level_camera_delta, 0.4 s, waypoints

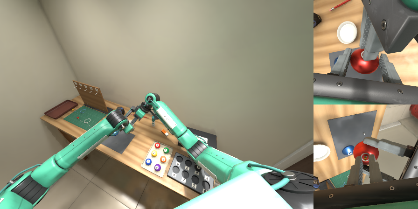R -155 542 476, -64 73 -23, -13 -40 -91, 13. L -174 560 467, 4 85 53, 67 37 -65, 54. Camera 1506, 0 63 77, 100 0 0

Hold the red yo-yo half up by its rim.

R498502500555436520500 L500500500500500500491
